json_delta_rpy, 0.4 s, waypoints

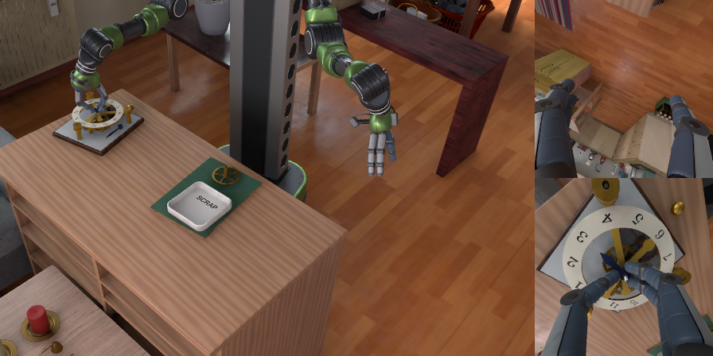R 538 -290 886, -11 10 -99, -74 66 15, 7, tips 0 -14 145, 12 10 147, -12 11 147. L 532 686 1057, 33 34 -88, -94 6 -33, 126, tips 0 75 145, 12 -74 147, -12 -74 147. Base. Camera 1766 919 2073, -68 -31 -67, -46 89 4

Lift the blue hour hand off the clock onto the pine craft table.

{"right": {"position": {"x": 0.0, "y": 0.1, "z": 0.7}, "grip": 0.13, "thumb": {"thumb_x": 0.0, "thumb_y": -2.9, "thumb_z": 0.3}, "index": {"index_x": 0.0, "index_y": 7.0, "index_z": 0.0}, "middle": {"middle_x": 0.0, "middle_y": 6.0, "middle_z": 0.0}}, "left": {"position": {"x": 0.0, "y": 0.1, "z": -0.1}, "rotation": {"roll": -0.1, "pitch": 0.0, "yaw": 0.0}}}
